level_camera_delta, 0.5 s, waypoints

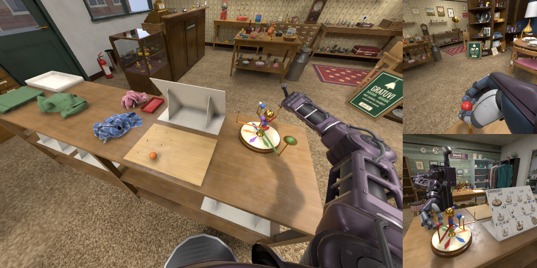R 424 412 592, -14 71 69, 98 0 20, 13, tips 13 26 104, 20 51 105, 5 53 105, -8 36 47, -18 35 43. Base. Head -10 47. Camera 590, 0 73 68, 100 0 0

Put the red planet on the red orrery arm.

R500500500500500500507t500495500i500505500m500505500r500499500l501499501 B500500500
